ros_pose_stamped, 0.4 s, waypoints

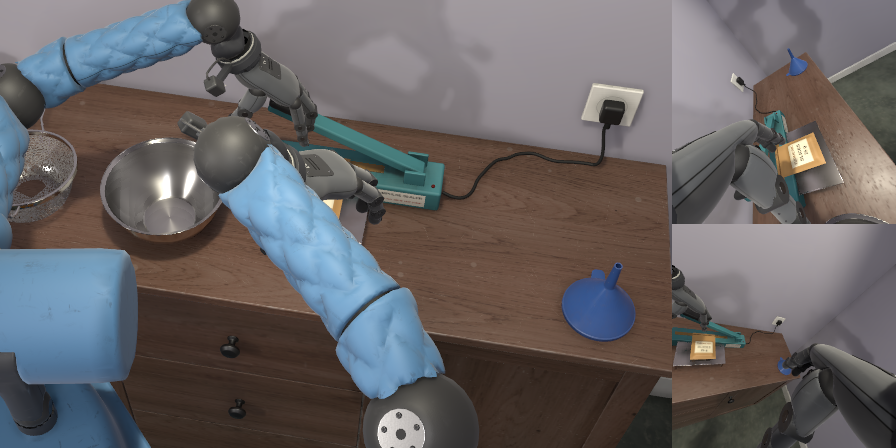R 427 60 430, 0 0 -100, 100 0 0, 96, tips 17 -13 122, 29 106 124, 6 107 125, -18 107 121. L 558 372 211, -18 9 -98, -85 48 20, 96, tips 17 13 122, 29 -106 123, 6 -107 124, -18 -107 121. Camera 46 -472 1303, 37 47 -80, 81 -58 3
right_pose: {position: {x: 0.4269, y: 0.0604, z: 0.4298}, orientation: {x: -0.708, y: -0.707, z: 0.001, w: 0.000}}
right_gripper: {position: 0.0960}
right_thumb: {thumb_x: 0.0168, thumb_y: -0.0127, thumb_z: 0.1219}
right_index: {index_x: 0.0291, index_y: 0.1059, index_z: 0.1235}
right_middle: {middle_x: 0.0056, middle_y: 0.1070, middle_z: 0.1246}
right_ring: {ring_x: -0.0180, ring_y: 0.1068, ring_z: 0.1211}
left_pose: {position: {x: 0.5582, y: 0.3721, z: 0.2112}, orientation: {x: 0.503, y: -0.859, z: -0.086, w: 0.053}}
left_gripper: {position: 0.0960}
left_thumb: {thumb_x: 0.0166, thumb_y: 0.0129, thumb_z: 0.1216}
left_index: {index_x: 0.0291, index_y: -0.1060, index_z: 0.1235}
left_middle: {middle_x: 0.0056, middle_y: -0.1068, middle_z: 0.1244}
left_ring: {ring_x: -0.0180, ring_y: -0.1068, ring_z: 0.1210}

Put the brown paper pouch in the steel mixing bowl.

right_pose: {position: {x: 0.4279, y: 0.0604, z: 0.4293}, orientation: {x: -0.707, y: -0.707, z: 0.001, w: 0.000}}
left_pose: {position: {x: 0.6133, y: 0.3220, z: 0.1027}, orientation: {x: 0.382, y: -0.924, z: 0.006, w: 0.008}}
left_thumb: {thumb_x: 0.0166, thumb_y: 0.0132, thumb_z: 0.1223}
left_index: {index_x: 0.0292, index_y: -0.1060, index_z: 0.1235}
left_middle: {middle_x: 0.0056, middle_y: -0.1072, middle_z: 0.1243}
left_ring: {ring_x: -0.0184, ring_y: -0.1064, ring_z: 0.1210}
